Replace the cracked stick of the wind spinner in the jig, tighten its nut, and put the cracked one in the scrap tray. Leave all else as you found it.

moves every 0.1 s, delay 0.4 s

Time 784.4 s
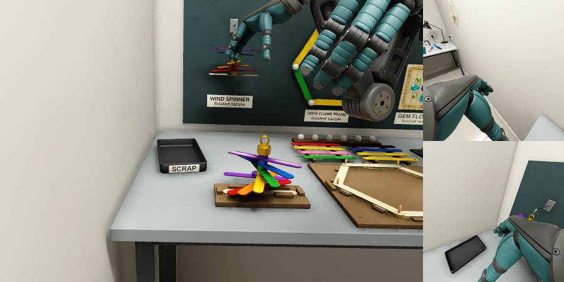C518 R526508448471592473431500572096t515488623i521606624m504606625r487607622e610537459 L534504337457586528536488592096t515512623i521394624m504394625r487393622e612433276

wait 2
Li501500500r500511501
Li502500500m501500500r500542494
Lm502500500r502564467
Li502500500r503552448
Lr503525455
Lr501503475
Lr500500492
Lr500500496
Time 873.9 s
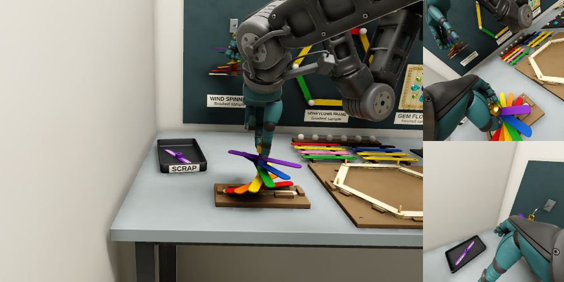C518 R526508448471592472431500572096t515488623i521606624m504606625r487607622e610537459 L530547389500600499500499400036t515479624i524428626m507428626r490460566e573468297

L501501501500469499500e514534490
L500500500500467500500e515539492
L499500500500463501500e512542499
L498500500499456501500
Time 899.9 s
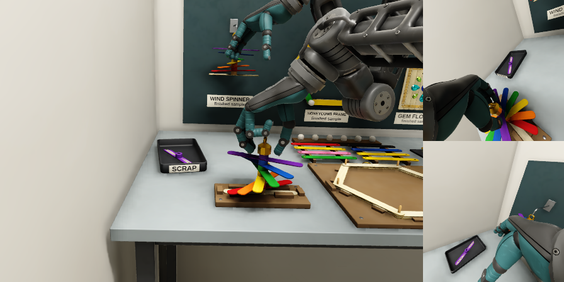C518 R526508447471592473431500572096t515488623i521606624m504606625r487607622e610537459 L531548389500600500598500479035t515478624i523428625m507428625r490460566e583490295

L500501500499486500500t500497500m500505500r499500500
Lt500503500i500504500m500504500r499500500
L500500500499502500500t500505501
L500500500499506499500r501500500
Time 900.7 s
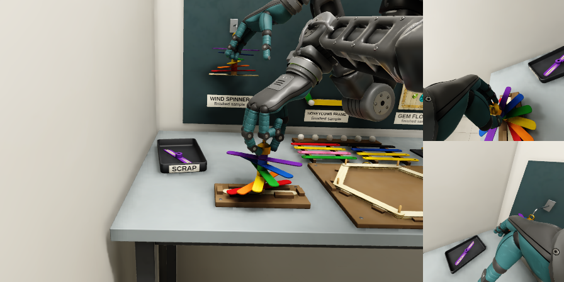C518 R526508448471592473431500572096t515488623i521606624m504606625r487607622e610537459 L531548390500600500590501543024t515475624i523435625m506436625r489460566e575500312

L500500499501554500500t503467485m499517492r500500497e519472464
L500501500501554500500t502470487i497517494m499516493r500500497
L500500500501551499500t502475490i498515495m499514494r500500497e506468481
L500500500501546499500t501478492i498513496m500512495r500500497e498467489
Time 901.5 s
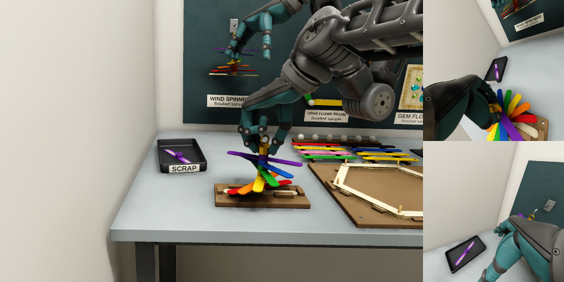C518 R526508448471592472431500572096t515488623i521606624m504606625r487607622e610537459 L531548389500600499574499433016t516469623i524437625m505439624r490460560e583483291

L500501500500534500500t499488497i499507498m500506498r500499499e489501511
L500500500500538500500t499488496i499506498m500505498
L500500500501542500500t499489497i499505498m500504498r499499499
L500501501501547499500t499490497r499499499e480511526
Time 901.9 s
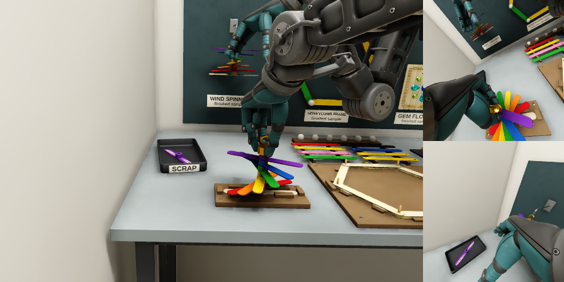C518 R526508448471592473431500572096t515488623i521606624m504606625r487607622e610537459 L530548389500600500531500405018t516470624i523437625m506439624r490459557e579470292

L500500501500552499500t499489497
L499500501500556500500t499486496i499507498m500506498r500499500
L500500501500557500500t500484495i499508498m500507497e473504546
L500500501500558500500t500483495i499509498m500508497
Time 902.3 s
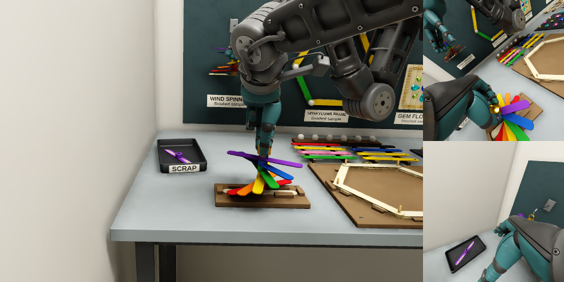C518 R526508447471592473431500572096t515488623i521606624m504606625r487607622e610537459 L530548389500600500477500403018t516471624i523437625m506439624r490458556e574473297

L499500501500558501500e478496547
L499500501500554501500t500485495
L499500500499550501500t500487496i498508498m500507497e487493536
L500500499499540500500t500494499i499504499m500503499
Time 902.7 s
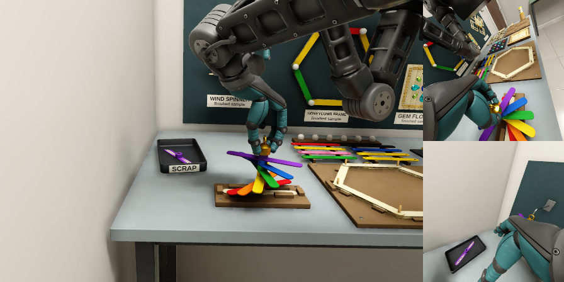C518 R526508448471592473431500572096t515488623i521606624m504606625r487607622e610537459 L530548389500600500416501447018t515470624i524437625m506439625r490457556e564476313

L499500500499528500500t500501500i500499500m500499500
L499500500499516500500t500502500i500498500m500498500
Lt500504500i500496500m500496500
Lt499507500i500493500m500491500r500501503
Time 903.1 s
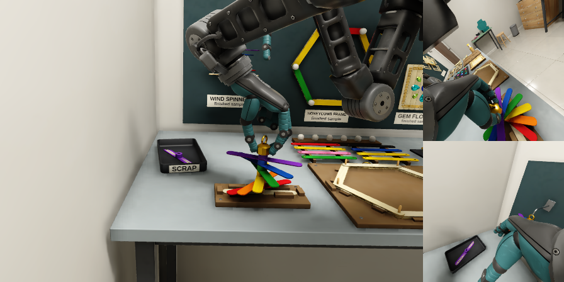C518 R526508448471592473431500572096t515488623i521606624m504606625r487607622e610537459 L530548390500600501402500517017t515470624i524437625m506438625r490457556e558475330

L500500499i500493500m500490500r500501505
Lm500493500r500501505
Li500499500m500498500r500501505
L500501500500499500500r500501505
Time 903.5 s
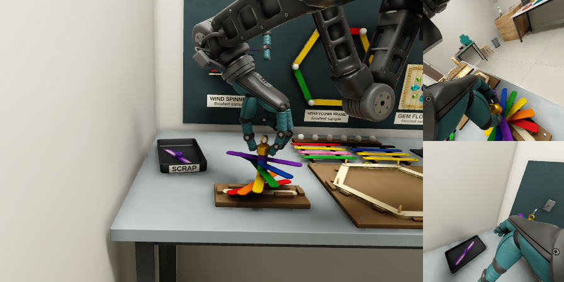C518 R526508448471592473431500572096t515488623i521606624m504606625r487607622e610537459 L530548390501600500407501536024t516473624i524433625m506435625r490457556e556474335

L500501500500492500500m500501500r500501504
L500500500500483501500r500501503e502500491
L500500499500471501500
L500500499500460500500
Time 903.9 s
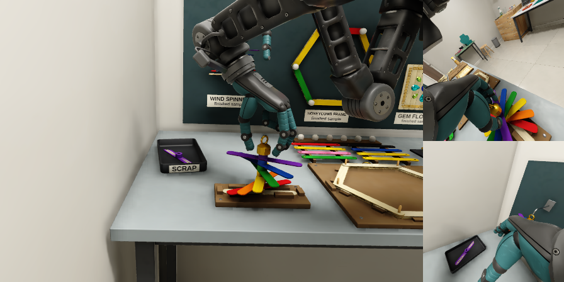C518 R526508448471592473431500572096t515488623i521606624m504606625r487607622e610537459 L530548390501600499407501536036t515478624i524428625m506427625r490458562e556473335

L500501499501452500500e512507466
L500500500500447500500
L500500499500445500500e520499455
L501500499500445500500
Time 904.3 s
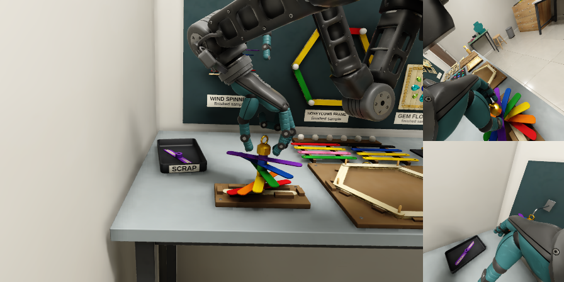C518 R526508448471592472431500572096t515488623i521606624m504606625r487607622e610537459 L530548390500600499400500507036t515479624i524428625m506428625r490460566e557474331

L501499499501445500500
L501499500501446500500e527494459
L501500500500449500500
L501500500500452501500e518480474
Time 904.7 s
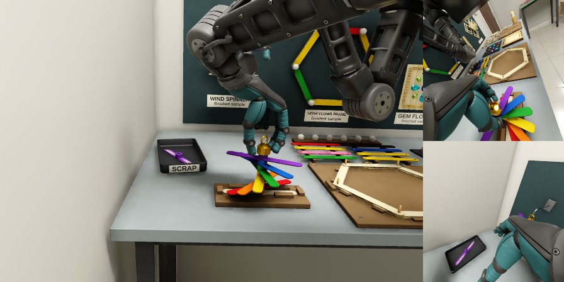C518 R526508448471592472431500572096t515488623i521606624m504606625r487607622e610537459 L530548389500600499422499438036t515479624i524428625m506428625r490460566e563476316

L501500500500458501500
L501500500501464500500e508478488
L501500501501468500500e505488494
L501500501500469500500e508504493
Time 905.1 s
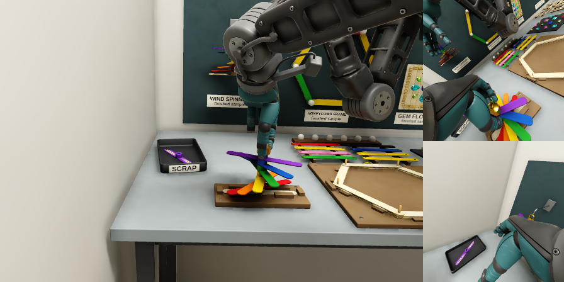C518 R526508448471592472431500572096t515488623i521606624m504606625r487607622e610537459 L530548389500600499485499401036t515479624i524428625m506428625r490460566e572473299

L501500501500468500500e513523491
L500501501500466500500e515536493
L499500500500464500500e515542497
L499500500500459500500e511542504
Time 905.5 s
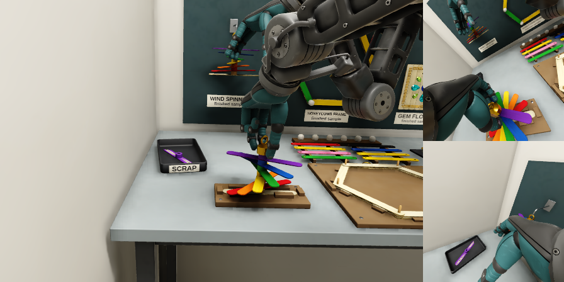C518 R526508448471592472431500572096t515488623i521606624m504606625r487607622e610537459 L530548389499600499534500406036t515479624i524428625m506428625r490460566e576466293

L499500500500452501500
L499499501500447501500
L499499501500445501500e482527532
L499499501499449501500
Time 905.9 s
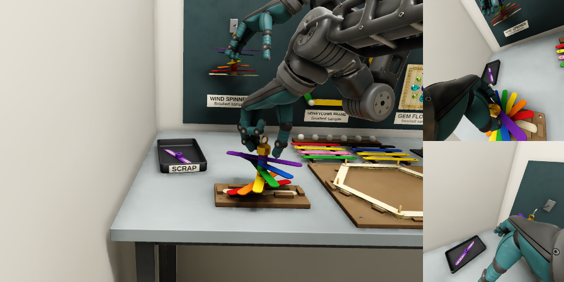C518 R526508448471592473431500572096t515488623i521606624m504606625r487607622e610537459 L531548389501600499574499433036t515479624i524428625m506428625r490460566e582478291

L499500501499454500500t500497500i500504500m500503500e478516537
L500500501499465500500t500490500i500505500m500510500
L500500501499476500500i500505500
L501501501499487500500t500497500i500505500m500505500
